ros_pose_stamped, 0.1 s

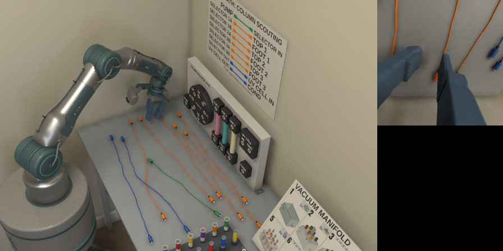R 594 166 52, -29 4 -96, -95 13 29, 30. Base. Camera -201 -1169 1451, 44 58 -69, 79 -61 0
pose: {position: {x: 0.5937, y: 0.1663, z: 0.0524}, orientation: {x: 0.651, y: -0.744, z: -0.111, w: 0.099}}
gripper: {position: 0.0297}
base: {forward: 0.0000, left: 0.0000, turn_left: 0.000}

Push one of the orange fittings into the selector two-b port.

pose: {position: {x: 0.6152, y: 0.1210, z: 0.0682}, orientation: {x: 0.652, y: -0.749, z: -0.088, w: 0.076}}
base: {forward: -0.0001, left: 0.0000, turn_left: 0.000}
